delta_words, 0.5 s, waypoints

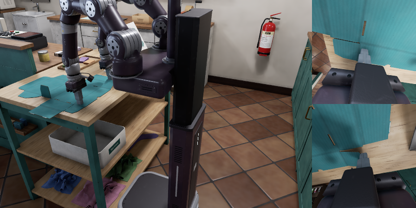R -277 564 1344, 10 99 1, 42 -5 90, 0. L -394 586 1081, 5 100 -4, 40 2 91, 0. Base. Camera 602, 0 49 87, 100 0 0

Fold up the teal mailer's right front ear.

R left 22 up 34 near 47 tipnear 15 tipleft 7 open 5 L right 1 down 8 tipright 1 B500500500
